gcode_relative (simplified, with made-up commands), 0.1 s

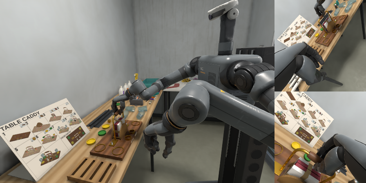R 648 -82 188, 22 -7 -97, 93 -28 23, 16, tips 17 28 124, 25 61 125, 6 61 125, -14 61 121. L 439 351 230, -1 0 -100, -71 70 0, 21, tips 16 -28 123, 25 -65 125, 6 -66 124, -13 -40 67. Base. Camera 492 734 545, 2 -96 -27, -100 -1 -6

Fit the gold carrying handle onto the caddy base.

T1 G91 G1 X0.0 Y0.0 Z0.0 A0.0 B0.0 C0.0 S21.1
T1 M100 (thumb) -0.2 -1.4 0.2
T1 M100 (index) 0.1 1.7 0.2
T1 M100 (middle) 0.0 1.8 0.2
T1 M100 (ring) 0.0 1.7 0.2
